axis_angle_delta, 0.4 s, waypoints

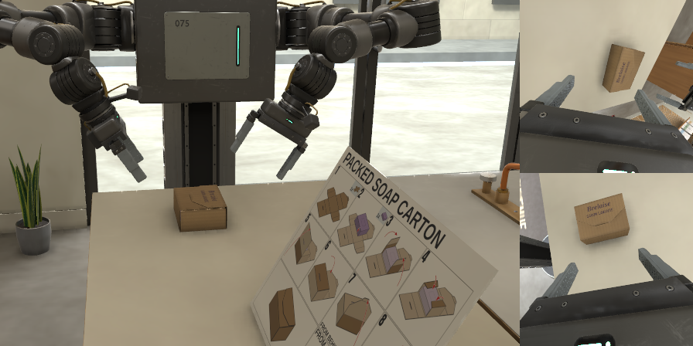R 505 -185 125, -2 53 -85, 100 3 0, 110. L 499 67 125, 1 -54 -84, 2 -84 54, 109. Base. Camera 1811 -188 550, -93 18 -32, 19 98 2

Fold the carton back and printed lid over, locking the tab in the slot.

done
